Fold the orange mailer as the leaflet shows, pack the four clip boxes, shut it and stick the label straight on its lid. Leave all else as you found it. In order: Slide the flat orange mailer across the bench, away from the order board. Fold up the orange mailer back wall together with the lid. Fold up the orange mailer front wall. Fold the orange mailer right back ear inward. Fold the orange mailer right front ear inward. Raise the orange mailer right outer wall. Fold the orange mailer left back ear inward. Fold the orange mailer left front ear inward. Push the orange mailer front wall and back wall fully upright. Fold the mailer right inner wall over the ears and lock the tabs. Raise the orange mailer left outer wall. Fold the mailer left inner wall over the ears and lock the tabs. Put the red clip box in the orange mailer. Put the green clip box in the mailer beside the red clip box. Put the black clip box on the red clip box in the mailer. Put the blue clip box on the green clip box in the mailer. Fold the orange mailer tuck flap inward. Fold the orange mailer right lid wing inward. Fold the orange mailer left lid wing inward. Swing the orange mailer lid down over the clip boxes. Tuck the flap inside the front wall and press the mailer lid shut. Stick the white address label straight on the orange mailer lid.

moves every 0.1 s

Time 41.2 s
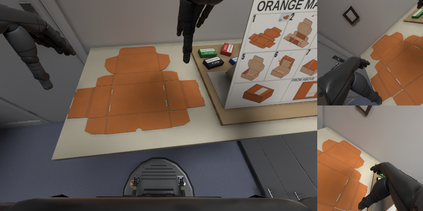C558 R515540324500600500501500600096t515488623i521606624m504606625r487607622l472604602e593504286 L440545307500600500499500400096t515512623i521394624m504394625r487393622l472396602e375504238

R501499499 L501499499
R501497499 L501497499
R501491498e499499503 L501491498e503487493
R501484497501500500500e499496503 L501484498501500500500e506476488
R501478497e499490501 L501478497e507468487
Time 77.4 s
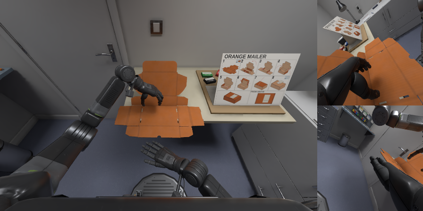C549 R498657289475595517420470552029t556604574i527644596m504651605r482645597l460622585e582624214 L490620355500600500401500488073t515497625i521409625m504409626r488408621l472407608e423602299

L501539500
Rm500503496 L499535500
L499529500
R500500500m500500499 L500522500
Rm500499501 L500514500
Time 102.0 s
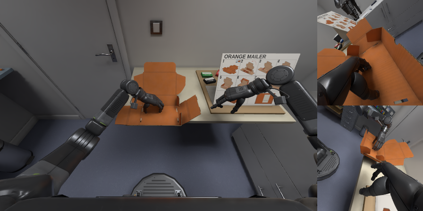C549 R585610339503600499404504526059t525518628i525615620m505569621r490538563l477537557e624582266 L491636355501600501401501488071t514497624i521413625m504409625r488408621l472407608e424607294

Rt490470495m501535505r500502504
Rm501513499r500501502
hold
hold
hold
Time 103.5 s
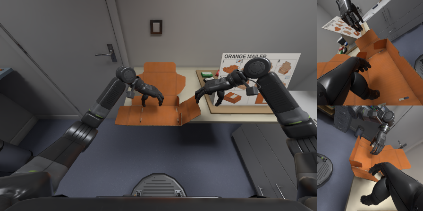C549 R558601342502600499405502532073t515503624i523591626m506591625r490540566l479539559e615586278 L490618354500600500401500488073t515497624i521410625m504410626r488408621l472407608e423601299

R466489503501502501500 L489476498500500501500
R454488505501502501500 L474475497500501502500
R448491506 L460479495499502503500
R446500506 L451483494499502503500
R446510506500498500500 L449486494499502504500
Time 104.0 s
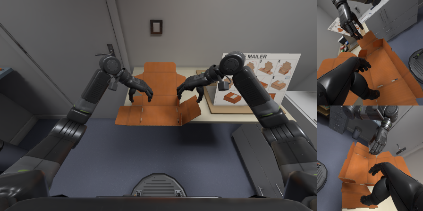C549 R536598346501600500406501534073t515503624i523591626m506591625r490540566l479539559e604588290 L476608353496600500401496490073t515497624i521409625m504410626r488408621l472407608e414596299

R447516505500497501500 L449488494500502504500
R451519505501496501500 L457489495500502503500e468483493
R457524505501496500500 L475493496e477486496
R467530503500497500500 L491497498
R482536501
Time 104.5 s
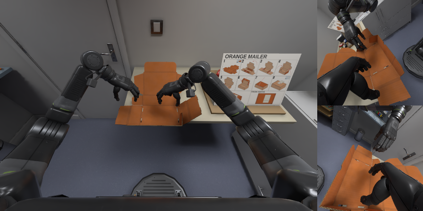C549 R513610349501600500404501528073t515503624i523591626m506591625r490540566l479539559e589593298 L459604351492600500401492493073t515497624i521410625m504410626r488408621l472407608e403591296

R495539500 L502499499500500501500
R501540499
R501540499
R501536499
R500530499
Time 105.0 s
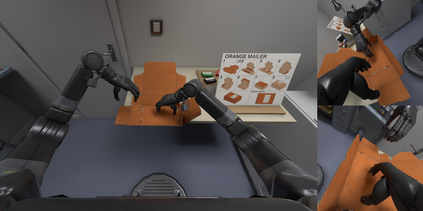C549 R511632349500600500404500528073t515503624i523591626m506591625r490540566l479539559e587602292 L459604351491600500401491493073t515497624i521410625m504410626r488408621l472407608e402591296

R500523499
R500516499
R501508499
R502507499500500499500
Ri501500500
Rt500501501
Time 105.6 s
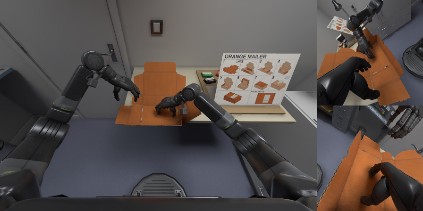C549 R511636350500600501404499527073t515502624i523590625m507590625r490540566l479539559e587604291 L459604351491600500401491493073t515497624i521410625m504410626r488408621l472407608e403591297

Rm499502501
Rt500502501 Lt505497500i500496500m500502499r500503500l500503501
Lt517482500i500495500m500513500r499514500l498510503
Rt499500500 Lt516478501i501484497m499508503r497510502l497515503
Rt500503500i500498500m500498500 Lt514470496i502484496m500515497r498515498l498515503
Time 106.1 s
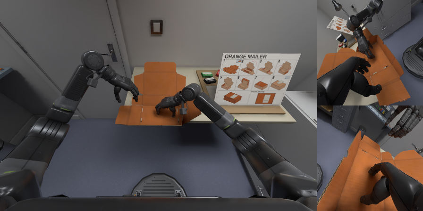C549 R511636350500600501404500527074t515502625i524590625m506591625r490540566l479539559e587604291 L459604351491600500401491493058t529483625i521402625m503419626r486419622l470417610e403591297

Rt500508500i499496500m500496500r500501498l500501498 Lt509465488i503485495m501515496r500515497l499515501
Rt500511500i499494500m500494500r500500497l501500497 Lt505465484i503485494m501515496r501515497l501514500
Rt500510500i499495500m500495500r500500497l501500497 Lt501468480i502485493m501514494r501514495l503513499
Rt500508500i500497500m500497500r500500497l501501497 Lt498473479i501486492m501514494r502514495l505513498
Rt500505500i500499500m500500501r500500497l500500498 Lt497478480i501489493m500513493r502513494l505512497
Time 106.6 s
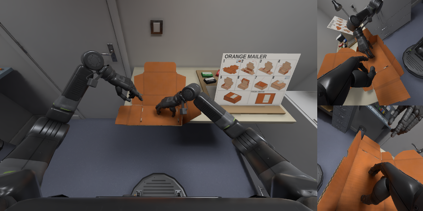C549 R511636350500600501404500527068t515505624i523589625m506587625r490540562l479540556e586604291 L459604351491600500401491493009t537432602i525376615m505442618r487442616l472440611e403591297

Rt500503500i500500501m500501500l500500498 Lt497485485i501490493m500512492r502512493l505512496
Rt500502500m500502500r500501499l500501499 Li501492493m500512491r501512492l505512495
Rt500501500i500501500r500501500l500501500 Lm501511491r501511492l503512495
Rr500501501l500500501 Lt503499498i500495495m500510490r502510491l505511494
Rt500499501m500501501r500500502l500499502 L499499500m500509490r502509490l507510493
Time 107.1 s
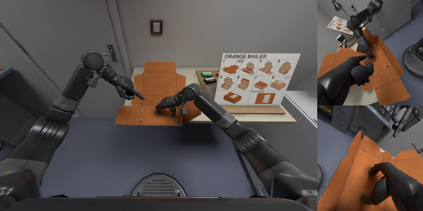C549 R511636350500600501404499527069t515505624i524589626m506589625r490541560l478540554e586604291 L459604351491600500401491493000t534417587i526367608m505459606r489459605l475456605e403591297

Rr500500503l501499502 L485503504499498502500t504500499m500508489r501509490l507510493
Rt500499500l501500502 L465508509499494505500t504500498i501495495m500507489r501508490l509507493
Ri500501500r500500502 L452512512499492508500t504501499i501495495m500506489r501507489l507502496
Rl500500501 L449513513499492508500t495501502i501495495m500504490r501506489l505501496
L457515517498491509500i501495495m500502492r501505489l504501496
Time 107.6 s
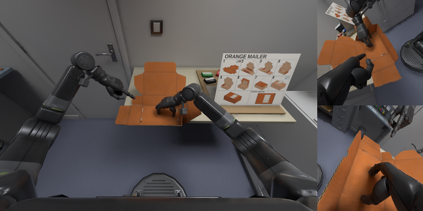C549 R511636350500600501404500527069t515504624i524589625m506588625r490541564l479540557e587604291 L443608355484599497403483485000t541417585i526360602m505471589r491472588l481469596e396588294

L468517523498488510500i500496495m500500494r500503491l504501496
Rr500500501l500500501 L487519529497485510500i500496495m500499495r500501493l504501496
Rm500502500 L504519533497484509500t499500500i500496494m500499495r500499495l504500496
L514522530498486508500m500498495r500499495l504500496
L515526522499488507500m500498496r500499495l504500496
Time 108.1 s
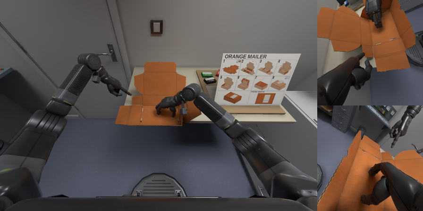C549 R511636350500600501404500527069t515504624i524589625m506588625r490541565l478540558e587604291 L434619370469594485414466462000t534417587i526356597m505471577r492474575l483471589e403585301

L512529510499492504500m500498496r499499495l504500496
L508529500i501497496m500498496r499498495l504500496
L506520490i501496494m500498496r499498496l504500496
L507505484501501500500i502496494m500497496r500498496l504500496
L507494480502503499500i504496494m500497497r500498496l503500496
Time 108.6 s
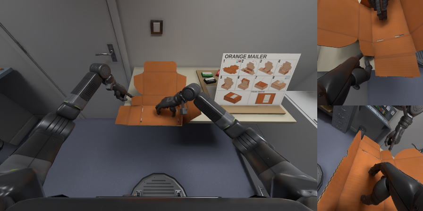C549 R511636350500600501404500527070t516504624i524589625m506588625r490541565l478540559e587604291 L438630369467593482418463456000t534417587i526355595m505467571r491471568l484472584e406590299

L507490479502505497500i505496494m500497497r499498496l503500496
L509490479502507496500m500497497r499498496l503500496
L514491482501508496500i503496494m500497497r499497497l502500496
L520493488501507496500i500496494m500497497r500497497l502500496
L524495493501507496500i499496494m500497497r500497497l502500496
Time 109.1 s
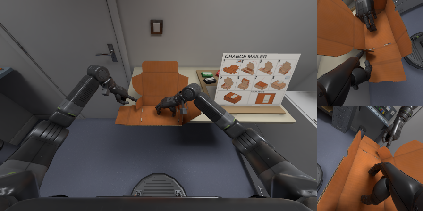C549 R511636350500600501404500527070t515504624i524589625m506589625r490541565l478540559e587604291 L442627360471595488412469464000t534417587i529352591m505462566r491467563l484472579e402593294

L526497498501505497500i498498496r499497497l501500496
L526500501501503498500i497500500r499497497l501500496
L525503505i498505506l500500496
R502507498 L522506508i499510513l501500496
L519509509i501511512l501499496
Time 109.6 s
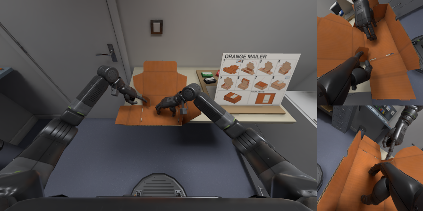C549 R511636350500600501404500527070t515505624i524589625m506589625r490541565l478540559e587604291 L456627361474596491409473468000t534417587i525355595m505460564r490462558l483473573e408595298

L515511510i503510510l501499496
L509507508i503507506l500499497
Li502501501l500499497
L500500500i500497498l500499497
Li497493494l501498496
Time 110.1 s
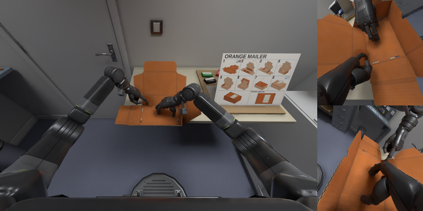C549 R511636350500600501404500527070t515505624i524589625m506589625r490541565l478540559e586604291 L460631364474596491409473468000t534417587i529364604m505460564r490462558l482471567e412595299

Li494490490
Li493489487l500498497
Li494492488l500498497
L500498499i498496494l500498497
L492493494i504497494l500498497
